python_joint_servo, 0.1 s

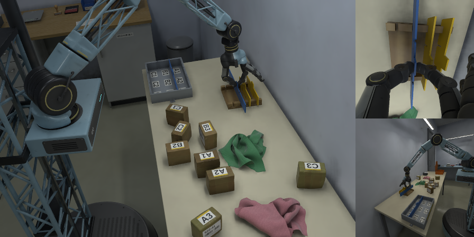R joints -37 53 -8 84 4 37 25, 751 415 88, 13 1 -99, 99 8 13, 0, tips 0 -11 175, 30 111 168, 0 9 177, -30 112 167. Torso joints 556. Camera 502 -1017 1019, -3 79 -61, 100 -4 -9
arm.servo_j([-0.650, 0.923, -0.137, 1.459, 0.074, 0.648, 0.436])
arm.gripper.move(0.000)
arm.move_thumb(0.000, -0.011, 0.175)
arm.move_index(0.030, 0.111, 0.168)
arm.move_middle(0.000, 0.009, 0.177)
arm.move_ring(-0.030, 0.112, 0.167)
torso.move(0.556)

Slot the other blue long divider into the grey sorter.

arm.servo_j([-0.670, 0.866, -0.144, 1.485, 0.069, 0.681, 0.451])
arm.move_thumb(0.000, 0.013, 0.161)
arm.move_index(0.030, 0.107, 0.171)
arm.move_middle(0.000, -0.028, 0.154)
arm.move_ring(-0.030, 0.104, 0.172)
